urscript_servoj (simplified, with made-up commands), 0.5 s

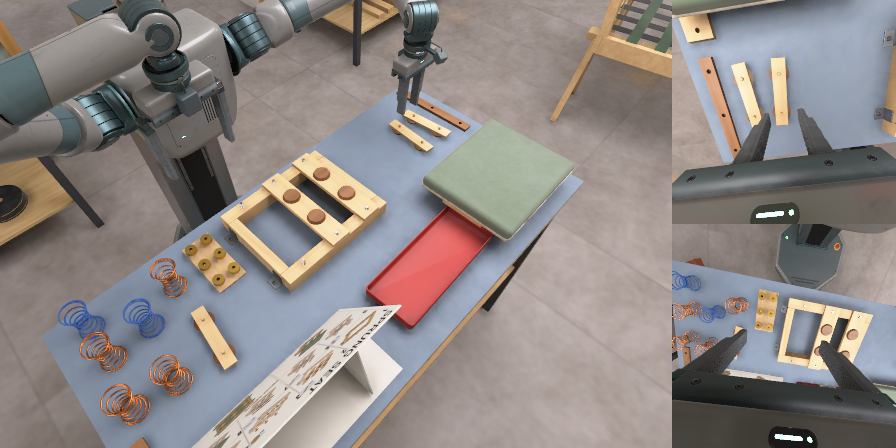R joints 137 37 -94 114 -46 97 -102, 415 -150 1192, 0 0 -100, 0 100 0, 128. L joints 129 73 -119 113 103 -93 35, 488 462 979, 0 -1 -100, -3 -100 1, 48. Torso joints 612. Base. Camera 1018 -389 1771, -41 41 -82, 73 68 -2
right: servoj([2.3868, 0.6459, -1.6437, 1.9843, -0.8051, 1.6909, -1.7791])
right: rq_move(0)
left: servoj([2.2497, 1.2783, -2.0743, 1.9686, 1.8042, -1.6295, 0.6184])
left: rq_move(159)
set_torso([0.612])
set_base([0.000, 0.000, 0.0000])

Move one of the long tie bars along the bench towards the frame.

right: servoj([2.3863, 0.6463, -1.6442, 1.9840, -0.8059, 1.6916, -1.7800])
left: servoj([2.2134, 1.4391, -2.1210, 1.7044, 1.6561, -1.6453, 0.2158])
